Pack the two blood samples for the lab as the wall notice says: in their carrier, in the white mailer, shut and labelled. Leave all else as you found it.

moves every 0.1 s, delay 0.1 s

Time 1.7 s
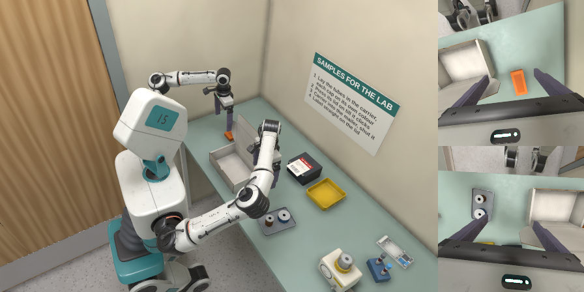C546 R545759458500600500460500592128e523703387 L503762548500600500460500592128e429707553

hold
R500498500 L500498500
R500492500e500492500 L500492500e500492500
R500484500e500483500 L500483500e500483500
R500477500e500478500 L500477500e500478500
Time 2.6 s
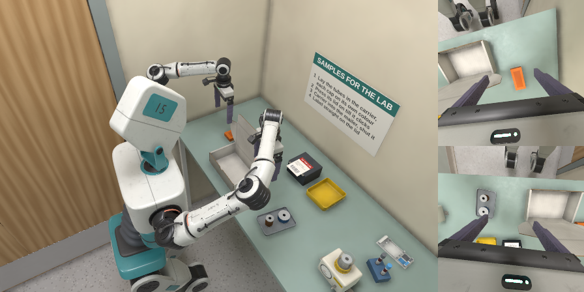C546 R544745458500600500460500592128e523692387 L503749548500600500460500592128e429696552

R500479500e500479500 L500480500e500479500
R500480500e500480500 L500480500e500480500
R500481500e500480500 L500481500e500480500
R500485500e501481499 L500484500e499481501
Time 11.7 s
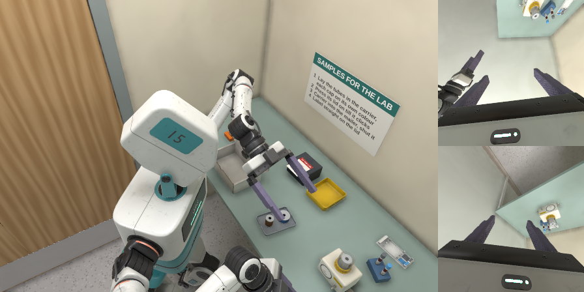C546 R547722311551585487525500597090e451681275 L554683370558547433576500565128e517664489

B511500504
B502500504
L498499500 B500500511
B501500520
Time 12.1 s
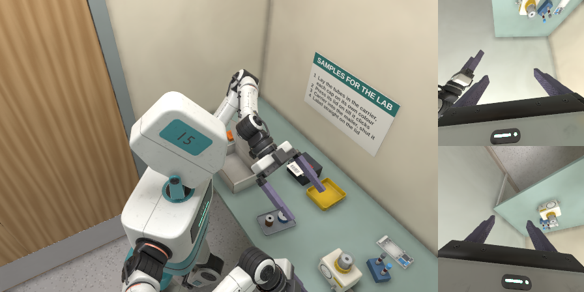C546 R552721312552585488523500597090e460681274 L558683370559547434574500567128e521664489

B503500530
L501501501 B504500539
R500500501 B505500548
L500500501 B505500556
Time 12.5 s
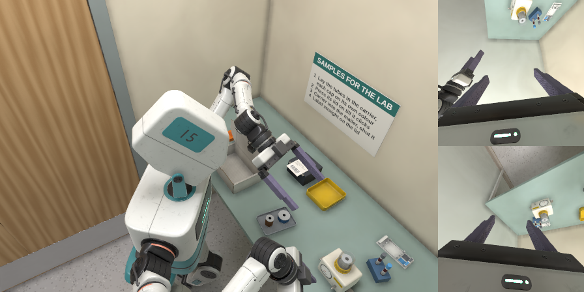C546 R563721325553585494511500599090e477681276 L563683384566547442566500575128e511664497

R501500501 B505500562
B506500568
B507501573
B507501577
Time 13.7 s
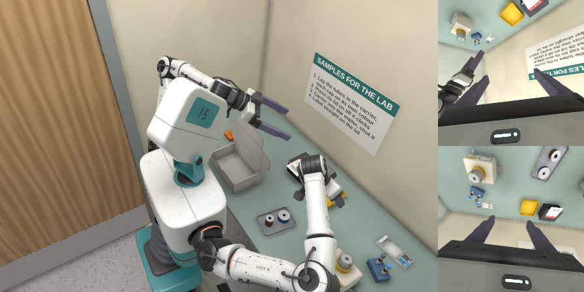C546 R593721414545585528447500585090e557681321 L556683459588547496505500600128e445664515

B505500557
B504500550
R500500499 B504500542
L501500499 B503500533
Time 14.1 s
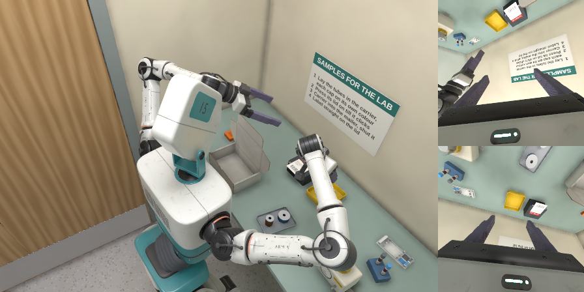C546 R591721435540585535434500575090e570681339 L548683475588547510489500599128e429664512

B502500523
B501500513
R500499498 L500500499
R501500499
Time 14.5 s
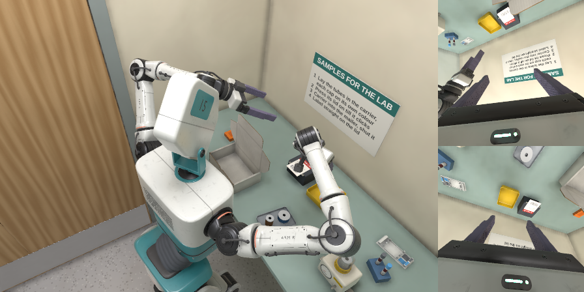C546 R590721442538585537431500572090e573681344 L545683479587547514484500599128e425664511

hold
hold
hold
R502501498501503501500 L498505506498499503500
R506502496503507503500 L496512514496498508493
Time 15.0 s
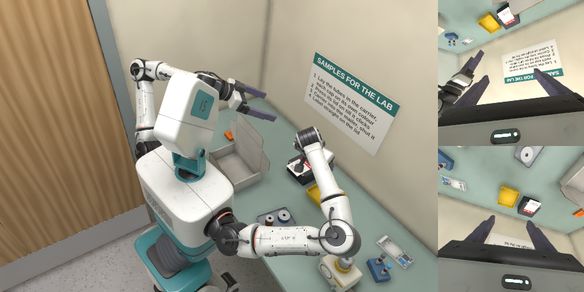C546 R591722441538585537431500573090e573681343 L545683479587547514484500599128e425665511

R510504493505512505500 L494522528494497514500
R514505491507517507496 L492530539492496518483
R519507488509521509500 L490536547491495520500
R522509486510524510489 L488539551491494520492e508512511
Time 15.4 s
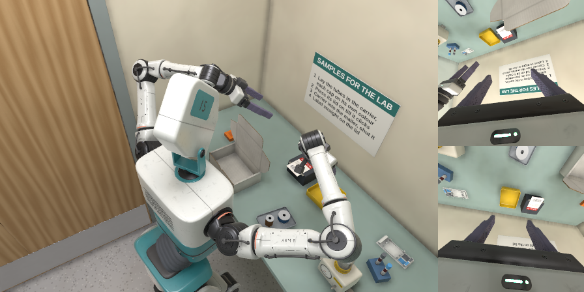C546 R595723438539585536445490583090e573683341 L543692490576563512480505598111e427668515

R525511483510525510500 L488541552492494519500e509511509
R526512482510525510494 L489541552494494518492
R527514482510525510500 L489543550494495517500
R527514482510524510493 L489545548495495516493
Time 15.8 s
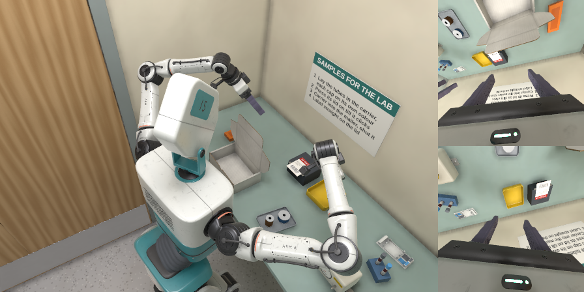C546 R606728430539585535486468594073e574691334 L537711515551586508468510594095e432676521

R528515481510524509500e498512486 L489548546496495514500e514514508
R530516480510525509494 L489549544497495513496e514513507
R531516479511525509500 L489550541497496513500e516516508
R531518479511525510493 L489552539497496512500e517518508
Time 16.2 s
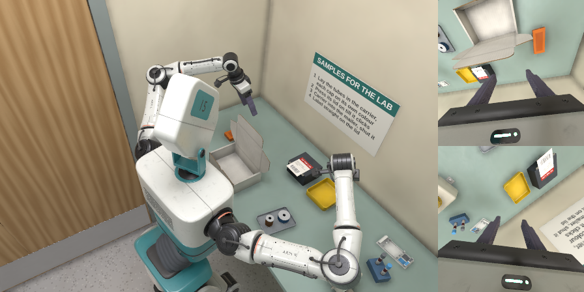C546 R619735422539585534526454585060e573696328 L532732535531595505460509591084e439683525

R531519479510525510500 L489554537498496511500e517520507
R531519479510525509494 L489554535499497510500e518521506
R532520479510525509500 L490556533499497509500e519523506
R532521479510525509493 L490556531499497509500e521525505
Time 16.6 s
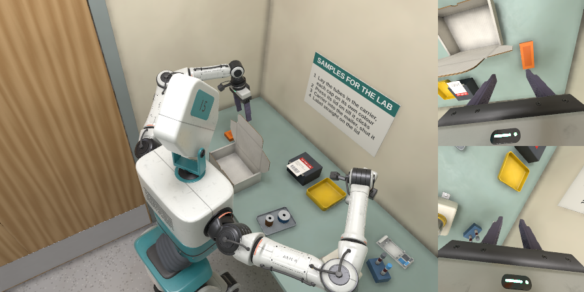C546 R632743412539586533561449561047e573702325 L528756550515599502455505589084e447692528

R532521478511525508500 L490556528499497509500e522526503
R532522478511525508493 L491553525499498507500e522527502
R531522479511525508500 L493542518499498505500
R531522480510525508496 L495529512500499504500
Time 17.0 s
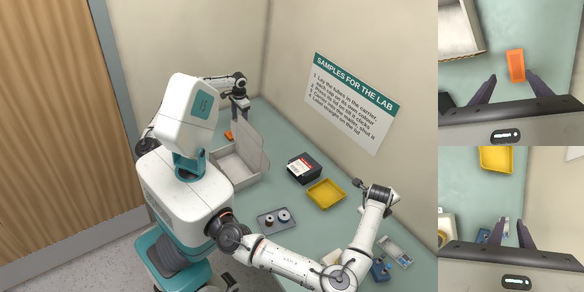C546 R646753403540586532584452524033e573706323 L524780562502600500451502587084e456704528

R530522479510525508500 L497514506
R530523480511525508500
R529523480511526508500
R528524481511525508500
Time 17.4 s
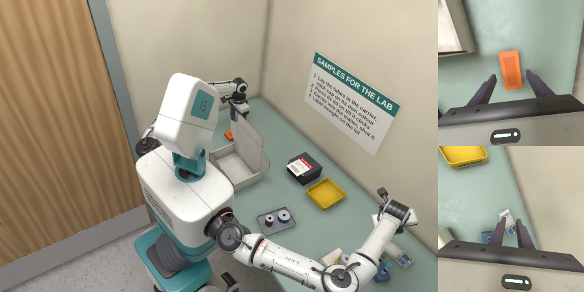C546 R660763394541586530591463483029e575708326 L523785564500600500451500587084e458706528

R527524482511525508500
R526524483511525508500
R525523483511525508500
R523523485510525507500
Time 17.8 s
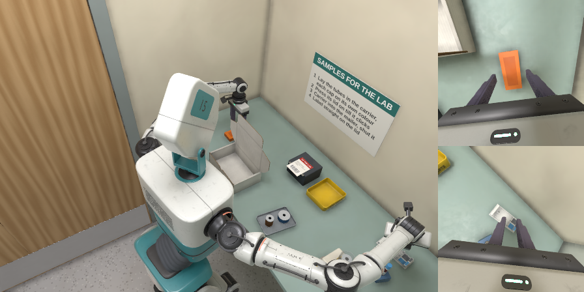C546 R671774386541587529581481445029e578711331 L523785564500600500451500587084e457706528

R520521487509523506500
R516518489508519506500
R512513492506514504500
R507508495504509502500
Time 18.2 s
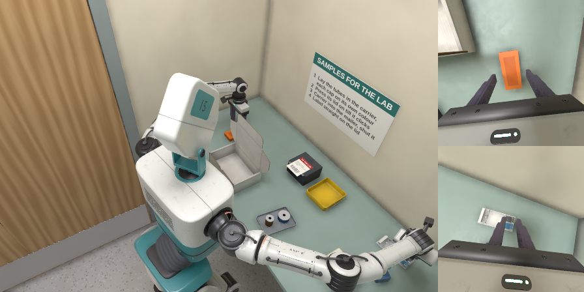C546 R678781381541587528562496422029e581713336 L523785564500600500451500587084e457706528

R503503498502505501500
R501501499
hold
hold
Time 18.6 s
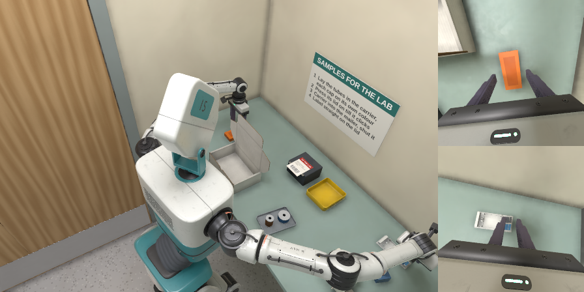C546 R680784380542587527555500416029e582714338 L523785564500600500451500587084e457706528

R500500500
hold
L501500500
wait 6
R500508500
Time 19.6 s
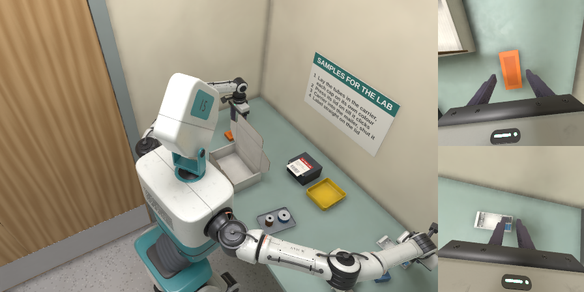C546 R680784380542587527555500417029e582714338 L523785564500600500451500587084e458706528

R500517500e502503504
R500521500
R500521500
R500520500
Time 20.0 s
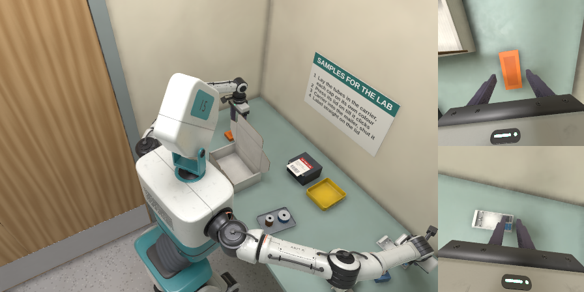C546 R680791380541587527555500417029e582717340 L523785564500600500451500587084e458706528

R501516500
R500509500
hold
hold
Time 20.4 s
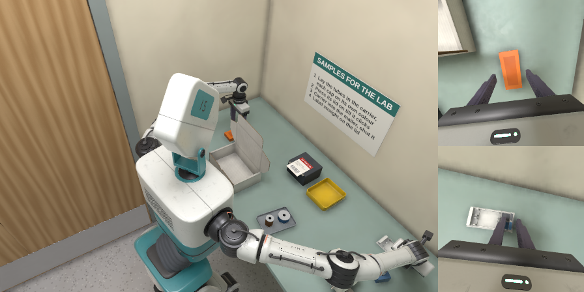C546 R680796380542587527555500417029e583719341 L523785564500600500451500587084e458706528

R500500499500500500471
hold
R500500500
hold
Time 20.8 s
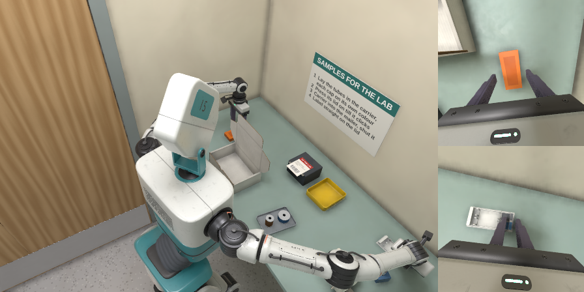C546 R680796380542587527555500417009e583719341 L523785564500600500451500587084e458706528

hold
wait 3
R500490501
R497480502500499500500 L500500500500499500500
R487475507500494500500
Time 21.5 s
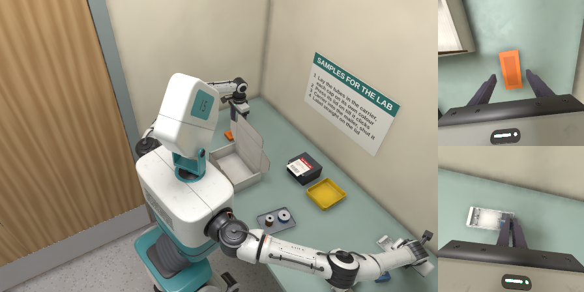C546 R680795380542587527555500417008e582718340 L523785564500600500451500587084e458706528

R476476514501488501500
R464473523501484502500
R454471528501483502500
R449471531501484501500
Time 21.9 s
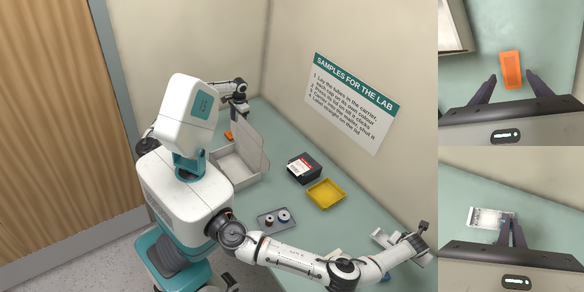C546 R668782388535587535570501428008e577712329 L523785564500600500450500587084e458706528

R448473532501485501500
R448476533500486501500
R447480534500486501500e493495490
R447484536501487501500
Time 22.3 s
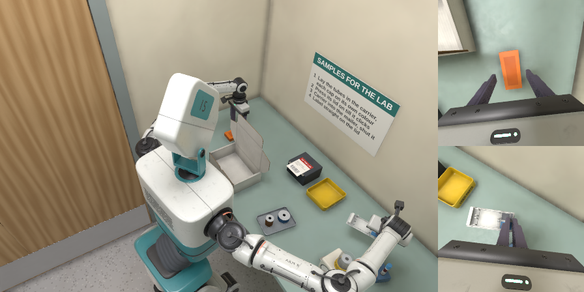C546 R649772400528587541582501443008e574712323 L523785564500600500450500587084e458706528

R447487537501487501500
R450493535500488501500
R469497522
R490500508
